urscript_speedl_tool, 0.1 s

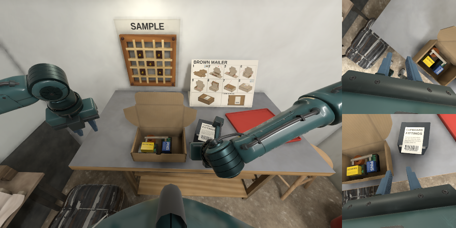R 111 415 280, 0 76 65, 100 0 0, 35. L -281 340 298, -13 97 22, 89 1 46, 34. Base. Head 0 42. Camera 1425, 0 67 74, 100 0 0

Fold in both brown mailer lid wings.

speedl(in_tool([0.000, 0.000, 0.000, 0.00, 0.00, 0.00]), a=5) # right
rq_move(173) # right
speedl(in_tool([0.000, 0.000, 0.000, 0.00, 0.00, 0.00]), a=5) # left
rq_move(175) # left
set_base([0.000, 0.016, -0.06])
set_head([0.00, 0.00])
